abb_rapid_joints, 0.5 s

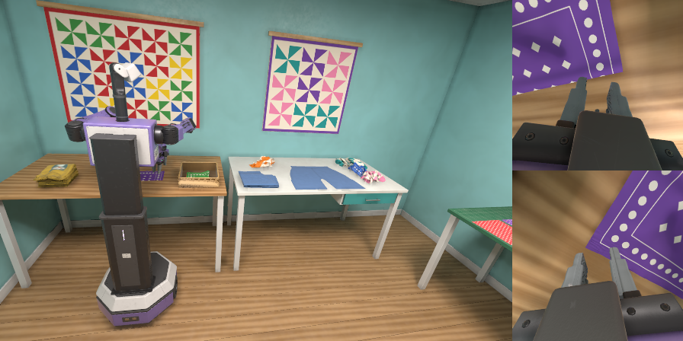R joints 93 22 57 79 85 72 -16, 525 -111 69, -9 2 -100, -73 68 8, 33. L joints 102 -13 53 91 82 65 -122, 369 -95 78, 7 6 -100, -37 -92 -9, 30. Torso joints 832. Base. Camera -1429 -469 881, 90 -19 -39, -17 -98 9
T_ROB_R: MoveAbsJ [92.6,21.8,57.0,79.1,84.6,72.2,-15.7], vmax, fine, tool0;
T_ROB_R: g_MoveTo 33.0;
T_ROB_L: MoveAbsJ [102.2,-12.7,53.1,90.8,82.2,64.7,-122.4], vmax, fine, tool0;
T_ROB_L: g_MoveTo 30.4;
Set_torso [832.5];
Set_base [0.0,0.0,0.0];

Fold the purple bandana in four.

T_ROB_R: MoveAbsJ [92.0,21.1,56.5,78.9,83.9,71.7,-13.7], vmax, fine, tool0;
T_ROB_L: MoveAbsJ [98.7,-14.7,53.0,88.7,78.4,62.5,-140.1], vmax, fine, tool0;
Set_base [-0.2,0.0,0.0];
